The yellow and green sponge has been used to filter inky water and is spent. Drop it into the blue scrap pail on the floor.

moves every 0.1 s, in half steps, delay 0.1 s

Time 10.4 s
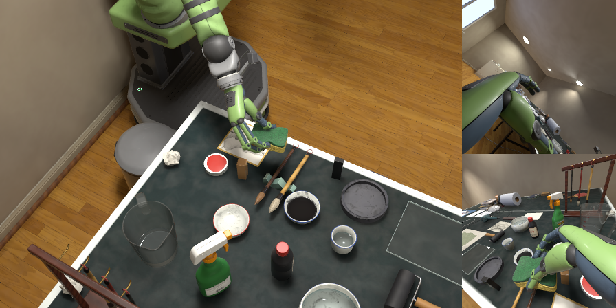C554 R508771459562575477466500406049t515507646i523570644m506571644e443671560 L557738610475496403411540521118t515527641i523390644m506390644e531672710

R636518557500488500500
R631524557500488500500
R631532557499488498500
R628540556499488498500
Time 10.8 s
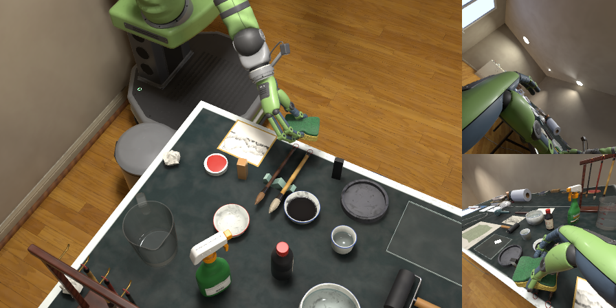C554 R529774468564575481472500404049t515507646i523570644m506571644e457674565 L557738610475496403411540521118t515527641i523390644m506390644e531672711

R626548555499488498500
R622558552500488500500
R618566552500486500500
R612576548500486500500
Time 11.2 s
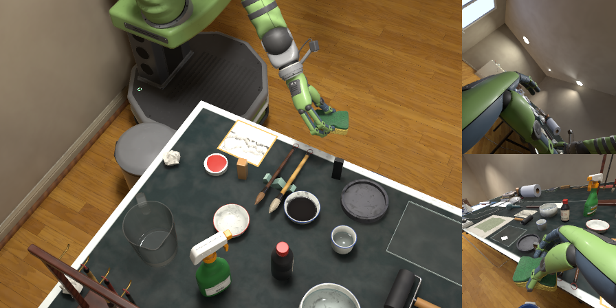C554 R549781477565575485478500402049t515507646i523570644m506571644e471681568 L557738610475496403411540521118t515527641i523390644m506390644e531672711

R607586546500486500500
R599596542500488500500
R594604540500488500500
R584612534499488498500
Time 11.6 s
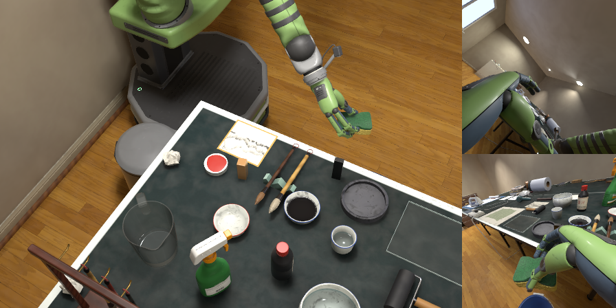C554 R567795485565575490486500401049t515507646i523570644m506571644e483691567 L557738610475496403411540521118t515527641i523390644m506390644e531672711

R576618530499488498500
R566624528499490498500
R559628527500490500500
R553632521500490500500
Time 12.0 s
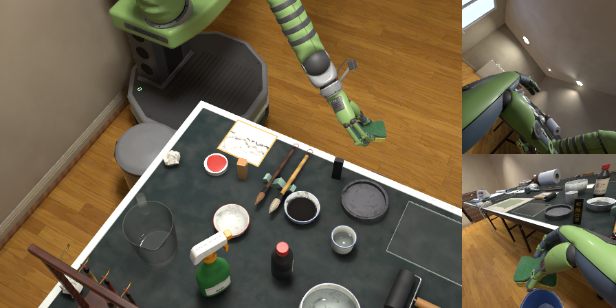C554 R580813490566575494492499400049t515507646i523570644m506571644e492706563 L557738610475496403411540521118t515527641i523390644m506390644e531672711

R545636518500490500500
R539638514499490498500
R534640514499492498500e532630473
R529642512499492498500e528634479
